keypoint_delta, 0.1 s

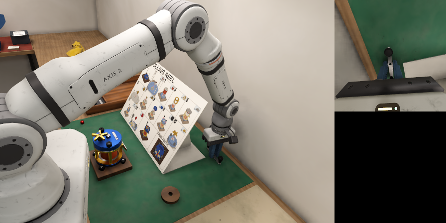R 229 636 675, 0 100 0, -93 0 -37, 15. Base. Camera 1450, 4 55 83, 100 -7 0

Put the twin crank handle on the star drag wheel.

R500482500486501495514501506 B500500500
